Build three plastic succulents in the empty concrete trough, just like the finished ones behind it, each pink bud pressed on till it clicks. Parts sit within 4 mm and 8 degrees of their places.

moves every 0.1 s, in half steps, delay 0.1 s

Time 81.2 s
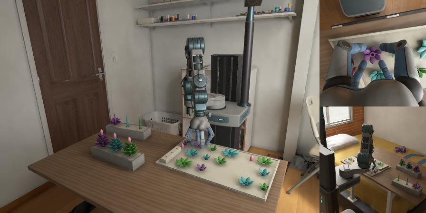C518 R549645530500600500504500400055t500464657i537500657m500538657r462500657e549520569

Rt500504500i496500500m500496500r504500500
Rt500499500i496500500m500499500r499500500
Rt500501500i498500500m500498500r502500500
Rm500498499r502500499
Ri499500499
hold
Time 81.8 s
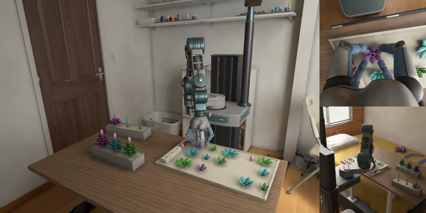C518 R549645530500600500504500400051t500465658i535500658m500536657r464500657e549519569

hold
R500486500r501500500
R497468502
R487450510
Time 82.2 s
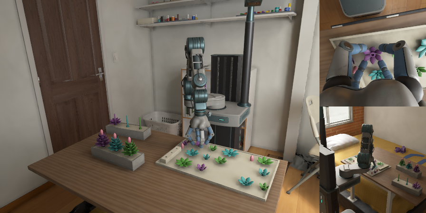C518 R549643530500600500504500400051t500465658i535500657m500535657r464500657e549519570

R470440517500496500500
R447442528500492500500
R426450540500490500500
R414462547501488502500
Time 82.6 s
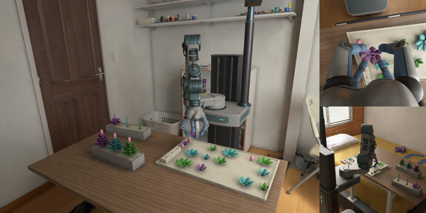C518 R541631534500600500508499400051t500465658i535500657m500536657r463500657e546515584

R410472549501488502500
R410478549500488500500
R409480550500488500500
R409480550501488502500
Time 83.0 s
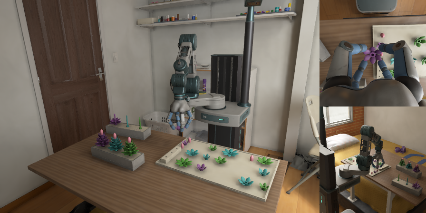C518 R521625545500600499517499402051t500465658i535500657m500536657r463500657e542514597

R409478547501488502500
R409478550500488500500
R410480551500488500500
R409480550501486502500m501499500
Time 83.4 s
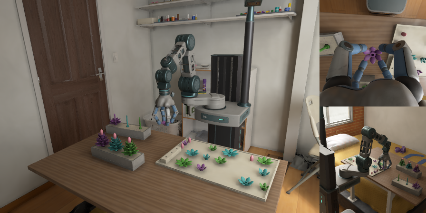C518 R501620556501600499526499404051t500465658i535500657m500536657r463500657e538515603

R409478547501486502500m501499500
R410480549500488500500m501499500
R409480550500488500500m501498500
R409480550501488502500m501498500
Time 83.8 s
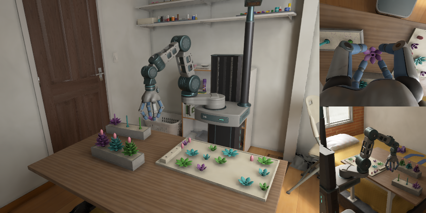C518 R482616566501600499536499407051t500465658i535500657m500536657r463500657e532516606

R409478547501488502500m501498500
R410478549501488502500m501498499e452518513
R409480550501488502500m501498499
R409480550500488500500m501498499
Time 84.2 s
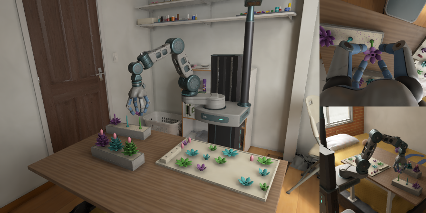C518 R462611577501600500545500410051t500465658i535500657m500536657r463500657e522519608

R408480548500488500500m501499500
R408482548501486502500
R409484550499486503500
R410490549499488503500m501498499
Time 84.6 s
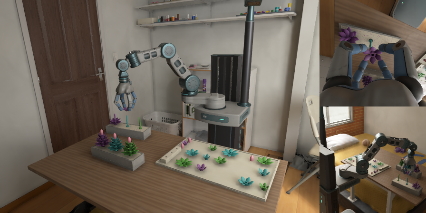C518 R442607588501600500553499415051t500465658i535500657m500536658r463500657e510526609

R411500546501488502500m501498499
R423514539501490502500m501498499
R441528529501492502500m501498500
R466530517m501498500
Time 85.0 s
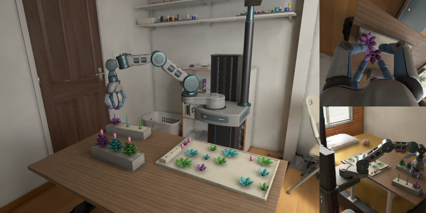C518 R424608597501600500560499420051t500465658i535500657m500536657r463500657e496537610

R485528506m501498500
R496516500m501498499
hold
hold
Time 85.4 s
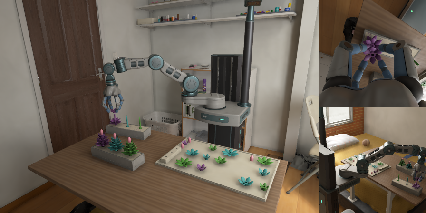C518 R421613599501600500561500421051t500465658i535500657m500535657r463500657e492542610

hold
hold
R500500500
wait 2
R501504502
R501508502
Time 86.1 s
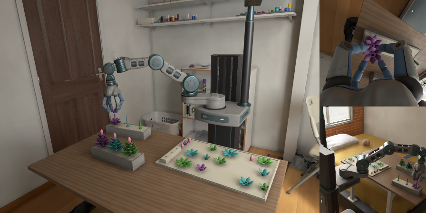C518 R421613598500600500561500421051t500465658i535500657m500535657r463500657e492542610

R500510500
R500512500
R500512500
R500512500
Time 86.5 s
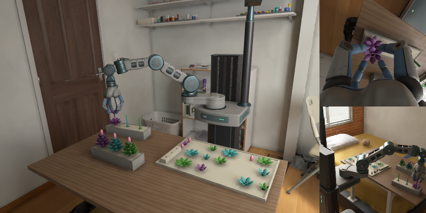C518 R421615599500600500561500421051t500465658i535500657m500535657r463500657e492542610

R500514500
R500516500
R500524500
R500530500
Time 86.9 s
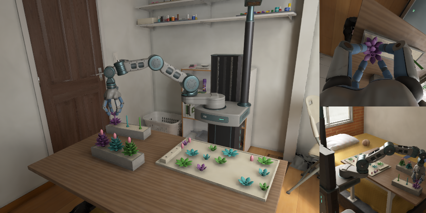C518 R421619599500600500561500421051t500465658i535500657m500535657r463500657e491543610

R500530500
R500528500
R500520500
R502512499
